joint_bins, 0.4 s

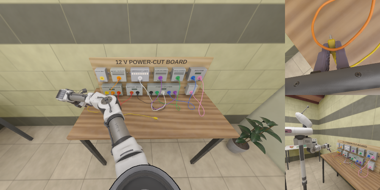R joints -24 88 -98 53 62 -88 104, 780 469 869, 48 -21 -85, -41 -91 -1, 13. Torso joints 643. Base. Camera 254 5 1444, 76 4 -65, 6 -100 0

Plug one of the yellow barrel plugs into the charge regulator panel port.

116 127 130 114 127 127 126 1 128 128 128 128
